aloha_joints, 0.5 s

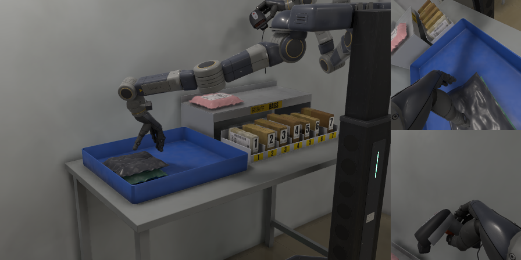R joints 29 68 -24 101 52 -79 30, 578 -127 1337, 42 54 -73, 84 7 54, 37, tips 16 17 124, 22 69 125, 4 70 125, -12 69 122, -28 67 109. L joints 72 74 -87 32 96 -93 -130, 381 602 908, 0 25 -97, -1 97 25, 96, tips 15 9 124, 21 -101 126, 4 -103 125, -13 -104 122, -27 -101 104. Torso joints 659. Base. Camera -968 1355 1461, 77 -56 -30, -58 -81 -1
[1.254, 1.293, -1.514, 0.561, 1.681, -1.615, -2.266, 1.00, 0.015, 0.009, 0.124, 0.021, -0.101, 0.126, 0.004, -0.103, 0.125, -0.013, -0.104, 0.122, -0.027, -0.101, 0.104, 0.513, 1.178, -0.424, 1.760, 0.906, -1.381, 0.525, 0.39, 0.016, 0.017, 0.124, 0.022, 0.069, 0.125, 0.004, 0.070, 0.125, -0.012, 0.069, 0.122, -0.028, 0.067, 0.109, 0.659, 0.000, 0.000, 0.000]

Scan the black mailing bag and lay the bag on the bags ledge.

[1.236, 1.281, -1.513, 0.528, 1.675, -1.608, -2.292, 1.00, 0.015, 0.009, 0.124, 0.021, -0.102, 0.126, 0.004, -0.102, 0.125, -0.013, -0.104, 0.122, -0.028, -0.103, 0.104, 0.513, 1.179, -0.424, 1.760, 0.906, -1.381, 0.526, 0.23, 0.017, 0.047, 0.117, 0.021, 0.054, 0.121, 0.004, 0.062, 0.123, -0.012, 0.065, 0.121, -0.028, 0.067, 0.109, 0.659, 0.000, 0.000, 0.000]
